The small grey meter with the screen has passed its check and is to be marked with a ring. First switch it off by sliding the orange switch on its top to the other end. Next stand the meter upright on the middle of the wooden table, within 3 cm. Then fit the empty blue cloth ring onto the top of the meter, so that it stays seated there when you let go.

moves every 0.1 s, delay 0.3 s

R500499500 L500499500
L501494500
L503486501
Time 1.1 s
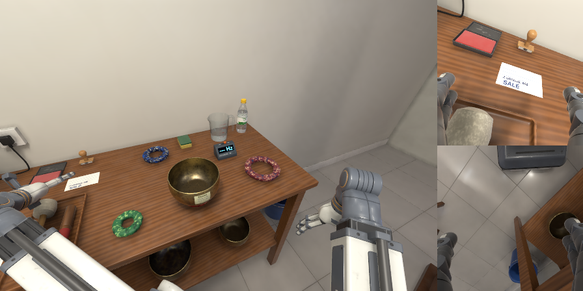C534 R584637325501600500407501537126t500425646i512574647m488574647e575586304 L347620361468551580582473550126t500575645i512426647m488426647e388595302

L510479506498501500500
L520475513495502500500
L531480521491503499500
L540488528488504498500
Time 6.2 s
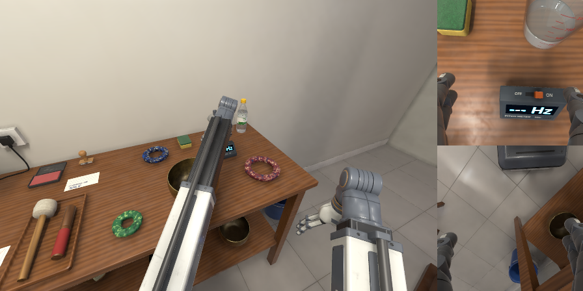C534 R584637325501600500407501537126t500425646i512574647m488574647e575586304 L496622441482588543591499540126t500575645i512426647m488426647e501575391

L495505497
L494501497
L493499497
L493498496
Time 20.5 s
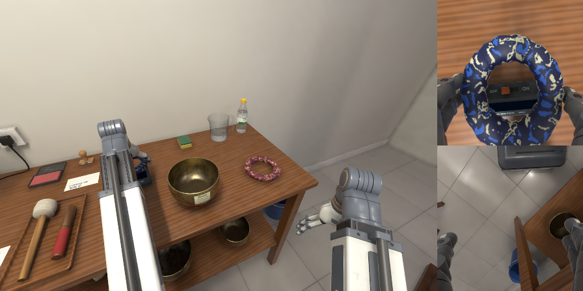C534 R584637325501600500407501537126t500425646i512574647m488574647e575586304 L408622394483590541595504531112t500569646i512441647m488438648e428576348

hold
hold
L499503498
L498507498499500500500
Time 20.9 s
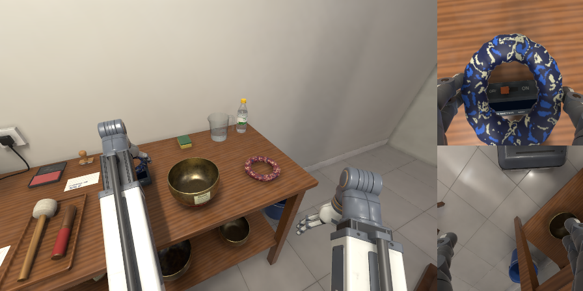C534 R584637325501600500407501537126t500425646i512574647m488574647e575586304 L408622393483590541595504531110t500568645i512442647m488439648e428577348

L497508498
L498507498
L499506498t500492501i500512500m500505500
L500505499
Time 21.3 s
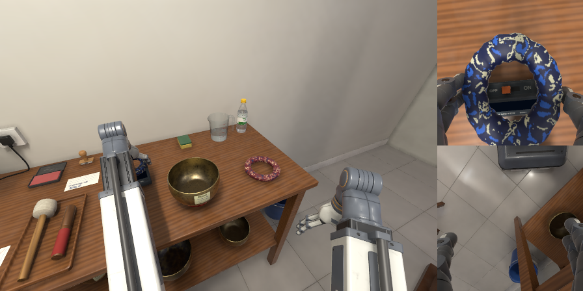C534 R584637325501600500407501537126t500425646i512574647m488574647e575586304 L407624393483590540595504530108t500567645i512442647m488440648e428579348

L500503500
hold
hold
hold
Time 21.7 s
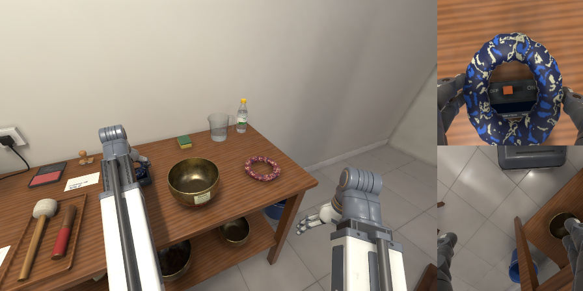C534 R584637325501600500407501537126t500425646i512574647m488574647e575586304 L407627393483590540595504530106t500566645i512444647m488442648e428581348

Lt500496501i500505501m500501500
Lt500501500i500499500m500499500
Lt500502500i500498500m500498500
Lt500503500i500497500m500497500
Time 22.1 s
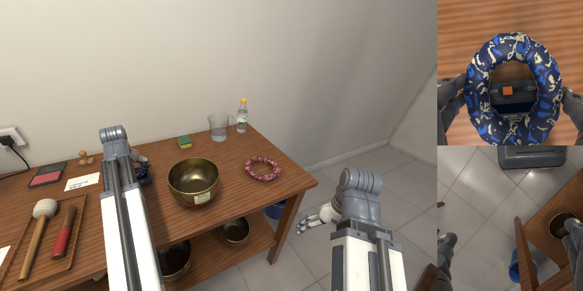C534 R584637325501600500407501537126t500425646i512574647m488574647e575586304 L407627393483590540595504530105t500566645i512444647m488443648e428581348

Lt500504500i500496500m500496500
Lt500507500i500489500m500491500
Lt500509498i500485498m500484497
Lt500512495i500479494m500480494
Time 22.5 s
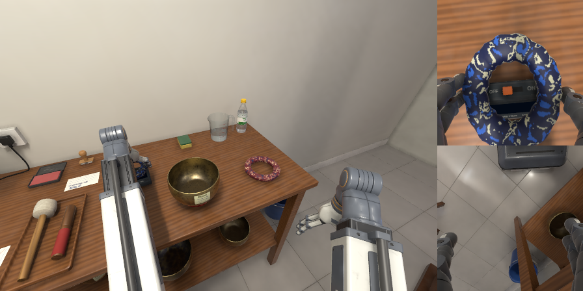C534 R584637325501600500407501537126t500425646i512574647m488574647e575586304 L407627393483590540595504530112t500570645i512441647m488440648e428581348

Lt500509496m500485494
Lt500507497
Li500496498
hold
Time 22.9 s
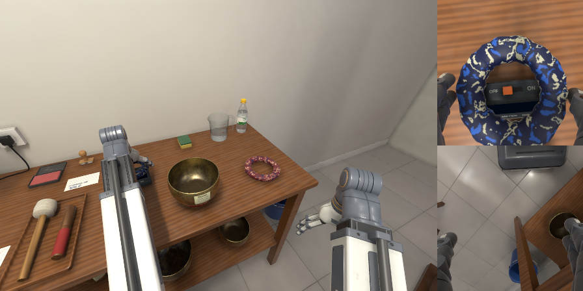C534 R584637325501600500407501537126t500425646i512574647m488574647e575586304 L407627393483590540595504530126t500582641i512421643m488420643e428581348

hold
hold
Lt500499500
hold
L501495499
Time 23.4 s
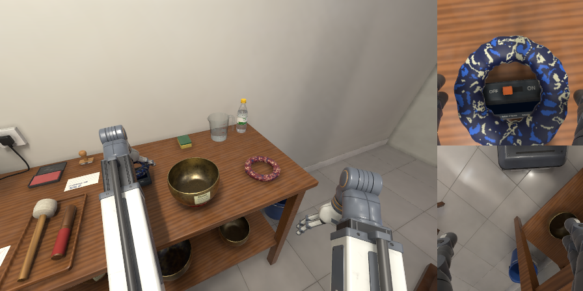C534 R584637325501600500407501537126t500425646i512574647m488574647e575586304 L407627393483590540595504530126t500584640i512417641m488417641e428581348

L501488499
L501477498
L501466496
L503461493
L505460489
L506466487
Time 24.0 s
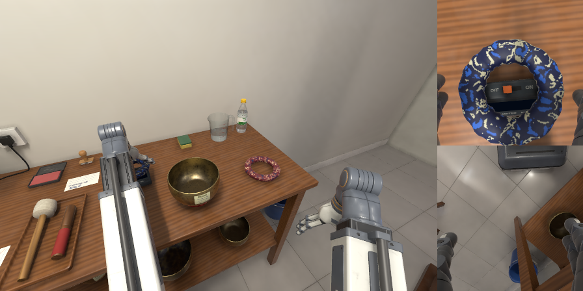C534 R584637325501600500407501537126t500425646i512574647m488574647e575586304 L407621392483590540595504530126t500584640i512417641m488417641e428574348

L505475489
L503485493
L501492497
hold
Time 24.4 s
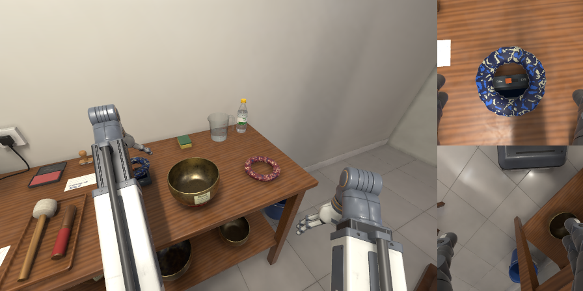C534 R584637325501600500407501537126t500425646i512574647m488574647e575586304 L409606388483590540595504530126t500584640i512417641m488417641e429563344

hold
hold
hold
hold
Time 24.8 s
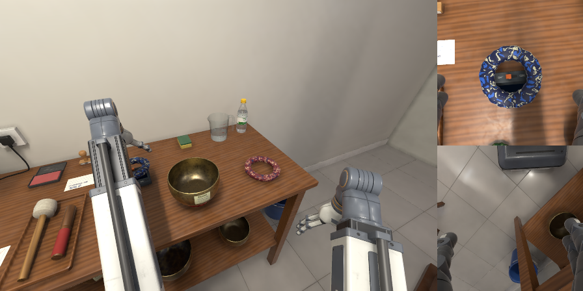C534 R584637325501600500407501537126t500425646i512574647m488574647e575586304 L410603387483590540595504530126t500584640i512417641m488417641e430561344

hold
hold
hold
hold
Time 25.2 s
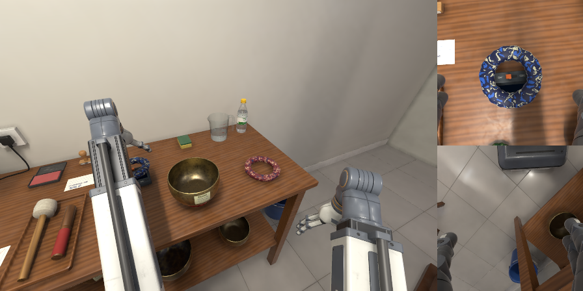C534 R584637325501600500407501537126t500425646i512574647m488574647e575586304 L410603387483590540595504530126t500584640i512417641m488417641e430561344

hold
hold
hold
hold
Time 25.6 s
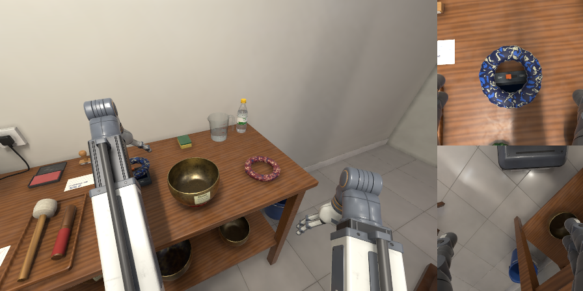C534 R584637325501600500407501537126t500425646i512574647m488574647e575586304 L410603387483590540595504530126t500584640i512417641m488417641e430561344

done
